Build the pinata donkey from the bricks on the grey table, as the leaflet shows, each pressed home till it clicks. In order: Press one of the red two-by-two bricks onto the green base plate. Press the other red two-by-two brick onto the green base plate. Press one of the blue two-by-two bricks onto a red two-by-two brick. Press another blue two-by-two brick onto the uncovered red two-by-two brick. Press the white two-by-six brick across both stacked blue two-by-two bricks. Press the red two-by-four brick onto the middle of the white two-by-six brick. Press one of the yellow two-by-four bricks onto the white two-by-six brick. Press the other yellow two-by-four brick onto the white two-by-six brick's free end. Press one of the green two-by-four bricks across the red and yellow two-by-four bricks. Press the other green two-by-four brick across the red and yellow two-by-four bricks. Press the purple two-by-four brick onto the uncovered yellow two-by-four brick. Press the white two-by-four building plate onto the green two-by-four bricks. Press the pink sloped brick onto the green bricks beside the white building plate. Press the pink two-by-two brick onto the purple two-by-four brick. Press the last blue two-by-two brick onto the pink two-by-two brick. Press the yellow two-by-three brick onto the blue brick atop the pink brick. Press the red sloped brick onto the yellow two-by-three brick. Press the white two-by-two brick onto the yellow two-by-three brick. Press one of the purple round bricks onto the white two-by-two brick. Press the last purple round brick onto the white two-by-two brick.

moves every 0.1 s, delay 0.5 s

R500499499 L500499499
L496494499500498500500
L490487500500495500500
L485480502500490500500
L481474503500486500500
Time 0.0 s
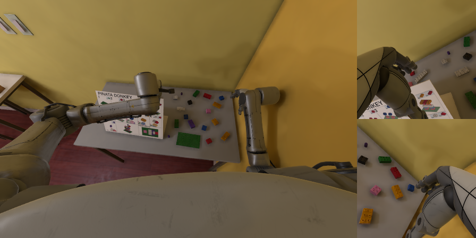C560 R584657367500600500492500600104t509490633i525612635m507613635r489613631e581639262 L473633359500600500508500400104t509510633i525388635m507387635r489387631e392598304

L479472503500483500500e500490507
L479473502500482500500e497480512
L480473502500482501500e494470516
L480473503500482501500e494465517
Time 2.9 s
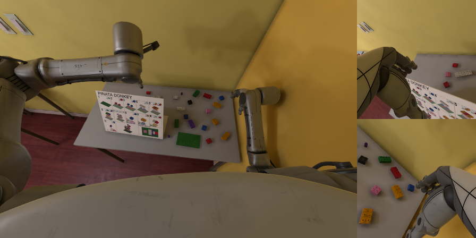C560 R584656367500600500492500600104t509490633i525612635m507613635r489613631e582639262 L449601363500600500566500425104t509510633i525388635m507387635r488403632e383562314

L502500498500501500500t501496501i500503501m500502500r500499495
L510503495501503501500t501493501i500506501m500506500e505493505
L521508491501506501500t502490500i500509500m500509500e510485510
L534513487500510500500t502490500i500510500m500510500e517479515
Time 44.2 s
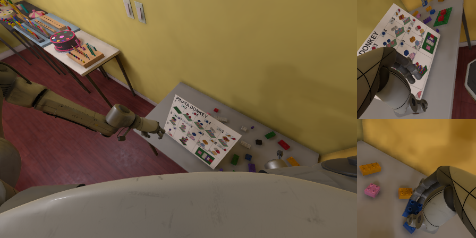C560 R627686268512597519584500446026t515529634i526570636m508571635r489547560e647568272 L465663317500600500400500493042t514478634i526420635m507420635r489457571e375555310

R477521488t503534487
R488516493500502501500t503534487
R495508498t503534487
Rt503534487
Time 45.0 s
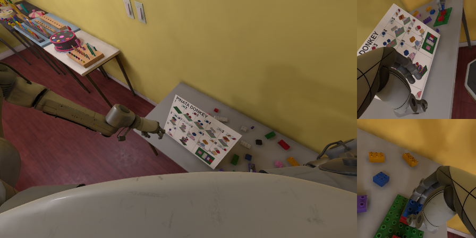C560 R597698254515597517575500434026t515529634i526570636m508571635r489547560e634599274 L465663317500600500400500493042t514478634i526420635m507420635r489457571e376555310

R501500499t503534487
Rt503534487
Rt503534487
Rt503533487
Rt503533487i498483494
Rt503533487
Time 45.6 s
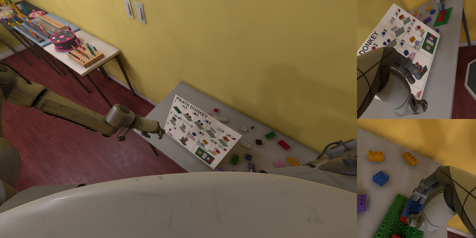C560 R597698254515597517575501434026t515529634i526570636m508571635r489547560e634599274 L465663317500600500400500493042t514478634i526420635m507420635r489457571e376555310

R499502499t503533487
R499504500500501500500t503533487
R499505500t503533487
R499504499t503533488
Rt503533488
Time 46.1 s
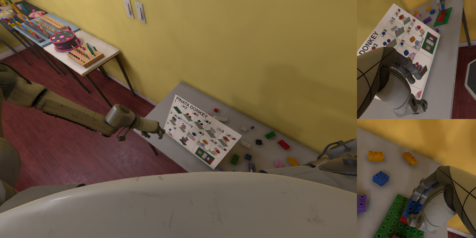C560 R597698254515597517575501434026t515529634i526570636m508571635r489547560e634599274 L465663317500600500400500493042t514478634i526420635m507420635r489457571e376555310

R500501499t503533488
R500501499t503533488
Rt503533488
Rt503533488
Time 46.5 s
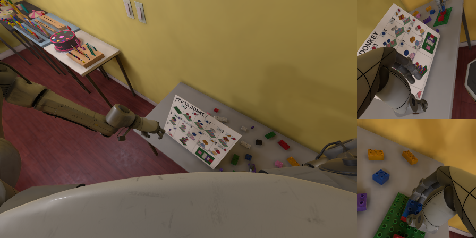C560 R597700254515597517574500433026t515529634i527570635m508571635r489547560e633599274 L465663317500600500400500493042t514478634i526420635m507420635r489457571e376555310

R500499499t503533488
R500497499t503533488m498484494
R500497499500501500500t503533488i497484495
R499499498t503533488
R499502498500501500500t503532488
R499503499t503532488
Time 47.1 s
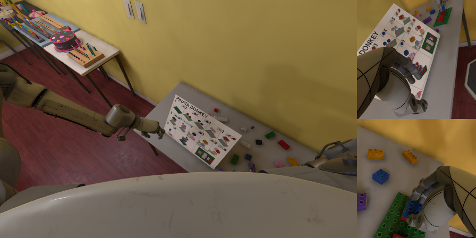C560 R597700254515597517574500433026t515529634i527570635m508571635r489547560e633600274 L465663317500600500400500493042t514478634i526420635m507420635r489457571e376555310

Rt503532489m499485494
Rt503532489
Rt503531489
Rt503531489
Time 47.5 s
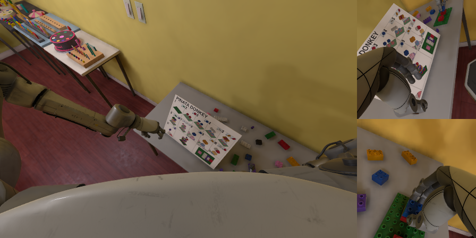C560 R597699254515597517574500433026t515529634i526570636m507571635r489547560e634599274 L465663317500600500400500493042t514478634i526420635m507420635r489457571e376555310

R500501499t503531489
R500504499t503532489
R500506500t503532488
R500508500t503532488
R501508500t503532489
R501508500t504533488i497482494m500484493
R501508500t504534487
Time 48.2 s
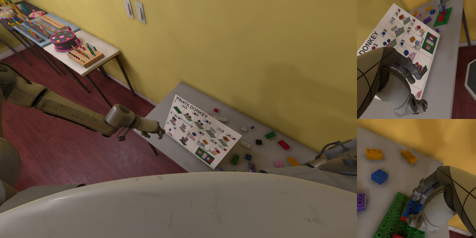C560 R597700254515597517574500432026t515529634i526570636m506571635r489547560e633600274 L465663317500600500400500492042t514478634i526420635m507420635r489457571e376555310

Rt504534487i497481494
Rt504535486m499483493
R501507500t503528490i497485495m499487495
R500502500t501510498i499495499m500495499
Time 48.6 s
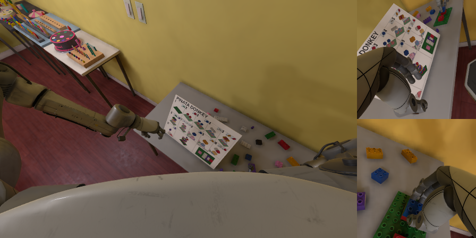C560 R597702254515597517574500432026t515529634i526570636m506571635r489547560e633600274 L465663317500600500400500493042t514478634i526420635m507420635r489457571e376555311

R500497500t500499500i500501500m499500500
R500497499m500501500
Ri500501500
Rt500501500i500501500m500501500
R499497499t500498500i500503500m500503500
R499489499t499495500i500508500m500507500r500499503
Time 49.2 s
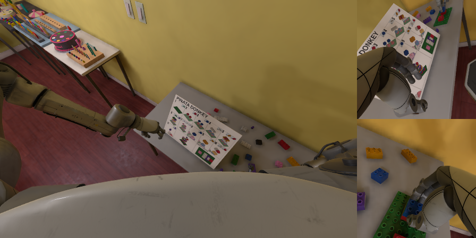C560 R597701254515597517573500432026t515529634i526571636m507571635r489547560e633600274 L465663318500600500400500493042t514478634i526420635m507420635r489457571e376555311

R500481500500502500500t499493500i499508500m500508500r500497506
R500478502499508500500t499496500m500505500r500497507
R501479504499514500500r500498507
R502482506499517501500r500499505
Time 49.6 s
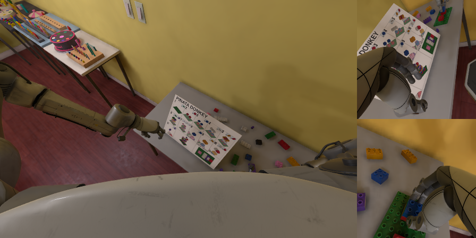C560 R597701254515597517573500432030t515526634i526572636m507573635r489547560e633600274 L465663317500600500400500493042t514478634i526420635m507420635r489457571e375555310

R503485509499519501500
R504488511499519501500r500500502
R504490511499519501500
R505491512500519502500
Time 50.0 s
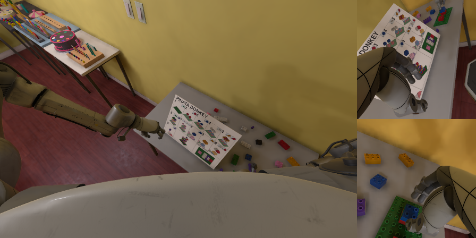C560 R597694254515598515570500429044t514521634i526580636m507581635r489544566e636596274 L465663317500600500400500493042t514478634i526420635m507420635r489457571e376555310

R505492512500519502500
R505494512499518501500
R504495512499518501500
R504496512500519502500
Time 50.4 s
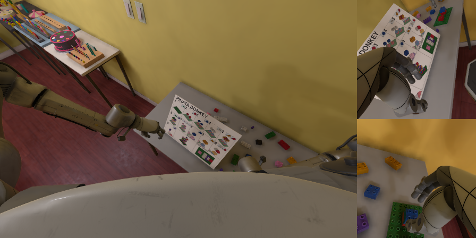C560 R598688258517598509548500413044t514521634i526581636m507581635r489543571e640586275 L465663317500600500400500493042t514478634i526420635m507420635r489457571e376555310

R505496512500519502500
R505496512500519502500
R504497511500518502500
R505497511501518501500
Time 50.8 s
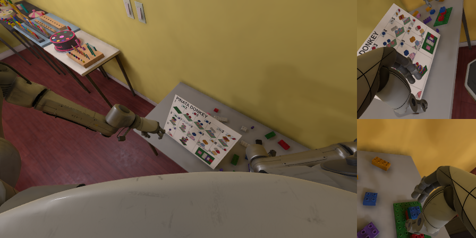C560 R600684263517598504522500403044t514521634i526581636m507581635r489543571e644577276 L465663317500600500400500493042t514478634i526420635m507420635r489457571e375555310

R504497511501519501500
R504498511501519501500
R504499511500518502500
R505498511500518502500
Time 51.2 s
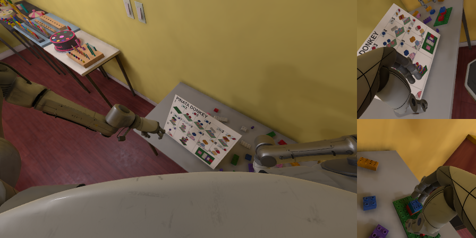C560 R602683268515599499494500400044t514521634i526581636m507581635r489543571e646569275 L465663317500600500400500493042t514478634i526420635m507420635r489457571e375555310

R504498511501519501500
R504499510501519501500
R504499510501519501500
R504500510502518501500
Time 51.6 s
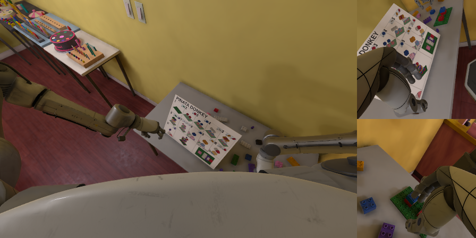C560 R604682273513599496467500406044t514521634i526581636m507581635r489543571e648564274 L465663317500600500400500493042t514478634i526420635m507420635r489457571e375555310

R504500511502518501500
R505500510501519502500
R505500511501519501500
R504500510502518501500
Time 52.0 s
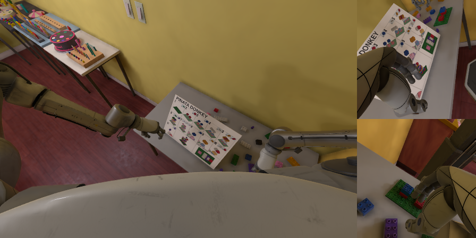C560 R606682278509599493442500418044t514521634i526581636m507581635r489543571e649560272 L465663317500600500400500493042t514478634i526420635m507420635r489457571e375555310

R504500510502518501500
R504501510502519501500
R504502511501519500500
R504502511502518500500
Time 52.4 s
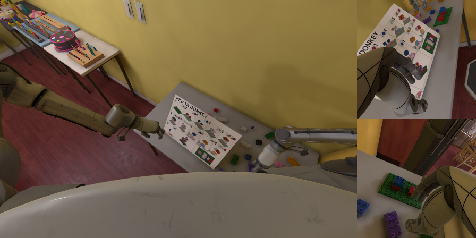C560 R608682283506600493422500438044t514521634i526581636m507581635r489543571e650558270 L465663317500600500400500493042t514478634i526420635m507420635r489457571e375555310

R504502511502518500500
R504503511502519501500e500501499
R504504511502519501500
R504505511502519500500
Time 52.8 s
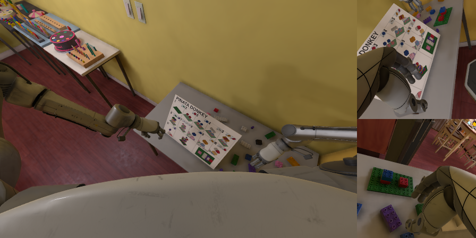C560 R610683288503600494408500462044t514521634i526581636m507581635r489543571e650556268 L465663317500600500400500493042t514478634i526420635m507420635r489457571e375555310

R504506511502519500500
R504508511502518500500
R504510510502518499500
R503512508501518499500
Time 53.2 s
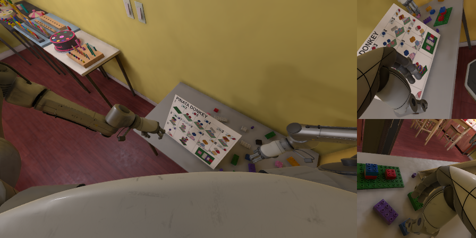C560 R612684294501600495401500488044t514521634i526581636m507581635r489543571e651556266 L465663317500600500400500492042t514478634i526420635m507420635r489457571e375555310

R502513506502517499500e500514489
R501513503502514500500
R500510500501510500500
R499505500501505499500
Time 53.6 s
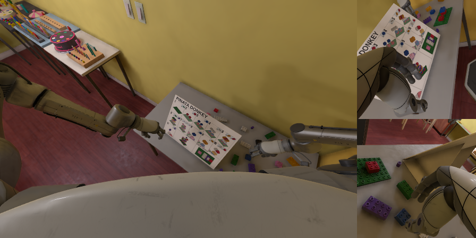C560 R614688299499600498401500516044t514521634i526581636m507581635r489543571e651559264 L465663317500600500400500493042t514478634i526420635m507420635r489457571e375556310

R499501499
hold
R500499499500500500500
hold
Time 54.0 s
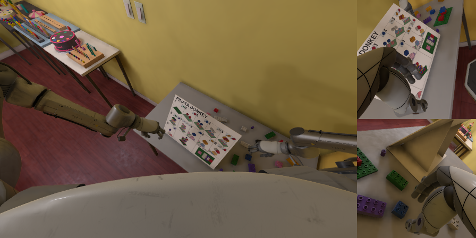C560 R615693302500600499408500540044t514521634i526581636m507581635r489543571e651564260 L465663317500600500400500493042t514478634i526420635m507420635r489457571e375556310

R499499499
R495502498
R491506498
R489511498
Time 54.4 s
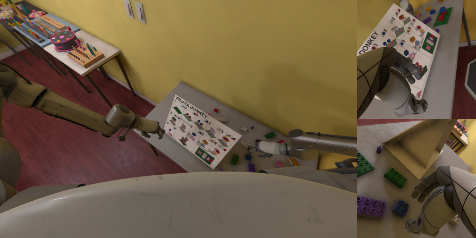C560 R615695302500600500410500544044t514521634i526581636m507581635r489543571e651566260 L465663317500600500400500493042t514478634i526420635m507420635r489457571e375556310

R490514498
R494517497
R496519498
R499516498
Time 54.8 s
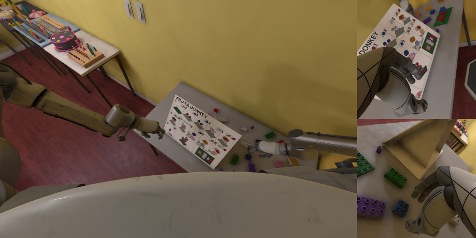C560 R615695302500600500410500544044t514521634i526581636m507581635r489543571e651566260 L465663317500600500400500493042t514478634i526420635m507420635r489457571e375556310

R499510499
R499504499
hold
hold
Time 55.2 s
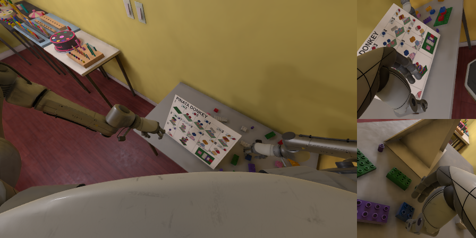C560 R611702302500600500410500544044t514521634i526581636m507581635r489543571e649572261 L465663317500600500400500493042t514478634i526420635m507420635r489457571e375556310

hold
hold
R499501500t500502500i500497500m500499500
R499502500t501505500i500494500m500495500
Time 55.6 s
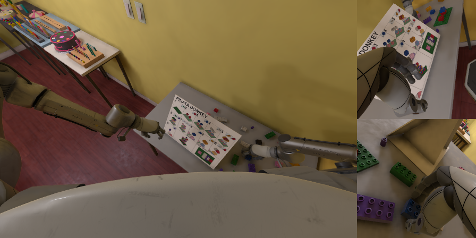C560 R611707302500600500410500544044t514521634i526581636m507581635r489543571e648577260 L465663317500600500400500493042t514478634i526420635m507420635r489457571e375556310

Rt501508500i500491499m500492500
Rt502510500m500489500
Rt501509500i500494500m500495500
Rt500499500i500501500m499500500
Rt501513496i499494498m499494497r500500499
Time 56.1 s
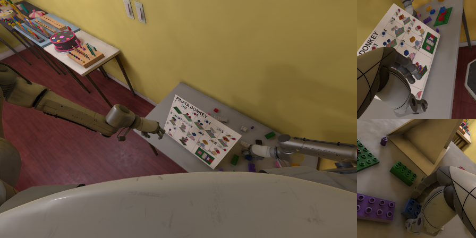C560 R611707302500600500410500544043t514521634i526580636m507580635r489543571e648577260 L465663317500600500400500493042t514478634i526420635m507420635r489457571e375556310

Rt503527490i498487495m499487494r500500497
Rt504538484i498481494m499482492
Rt504536485r500500497
R499498499t504535485i498481494m499481492r500500497
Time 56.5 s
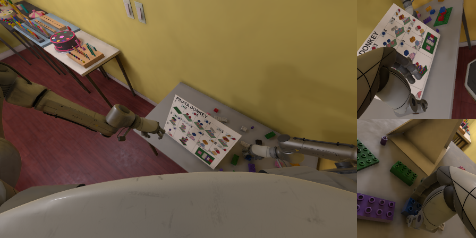C560 R611708302500600500410500544029t515528635i526573636m507573636r489543571e647578260 L465663317500600500400500493042t514478634i526420635m507420635r489457571e375556310

Rt503535486r500500497
Rt503535486r500500497
Rt503535486m500481493r500501497
Rt503535485m500482493r500501497
